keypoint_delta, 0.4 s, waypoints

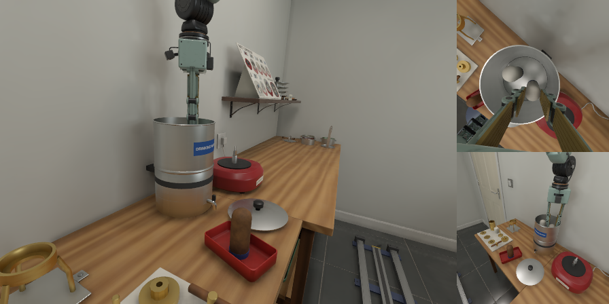R -113 91 716, 0 100 1, -9 -1 100, 42. Camera 372, 1 25 97, 100 -6 0

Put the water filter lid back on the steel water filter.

R500497500500500489500500511
